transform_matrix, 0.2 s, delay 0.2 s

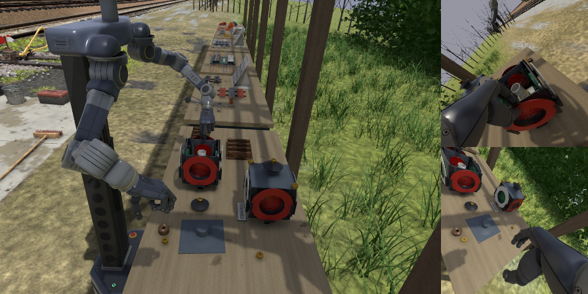R 294 -572 302, 0 0 -100, 87 50 0, 58, tips 15 10 124, 24 83 125, 6 83 125, -10 40 66, -21 39 59. L 387 97 196, 0 -15 -99, -3 99 -15, 0, tips 15 -40 123, 24 -51 125, 6 -52 124, -10 -43 56, -22 -42 51. Base. Camera 468 -1160 841, 1 87 -48, 100 2 5
right matrix: -0.497 0.868 -0.001 0.294 0.868 0.497 -0.001 -0.572 0.000 -0.001 -1.000 0.302; gripper: 0.058; thumb: 0.015 0.010 0.124; index: 0.024 0.083 0.125; middle: 0.006 0.083 0.125; ring: -0.010 0.040 0.066; little: -0.021 0.039 0.059
left matrix: -0.999 -0.032 0.002 0.387 -0.032 0.989 -0.147 0.097 0.003 -0.147 -0.989 0.196; gripper: 0.000; thumb: 0.015 -0.040 0.123; index: 0.024 -0.051 0.125; middle: 0.006 -0.052 0.124; ring: -0.010 -0.043 0.056; little: -0.022 -0.042 0.051
base: 0.000 0.000 0.000

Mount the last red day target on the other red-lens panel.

right matrix: -0.497 0.868 -0.001 0.294 0.868 0.497 0.000 -0.572 0.001 -0.001 -1.000 0.302; gripper: 0.057; ring: -0.010 0.040 0.065
left matrix: -1.000 -0.031 0.002 0.386 -0.031 0.989 -0.146 0.099 0.002 -0.146 -0.989 0.196; thumb: 0.015 -0.042 0.123; index: 0.024 -0.050 0.125; middle: 0.006 -0.051 0.125; ring: -0.011 -0.043 0.055; little: -0.021 -0.041 0.052
